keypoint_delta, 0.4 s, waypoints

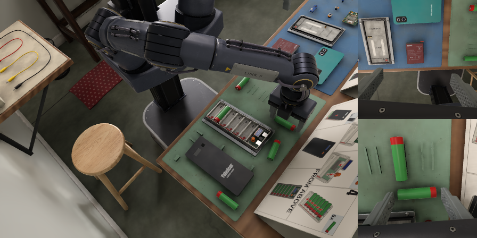R 187 715 394, 0 100 0, 74 0 -67, 76. L 259 508 695, 0 100 0, -77 0 -64, 110. Base. Camera 742, -17 84 52, 98 20 0

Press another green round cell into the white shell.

R500500500517499484483499515 L500500500 B500500500
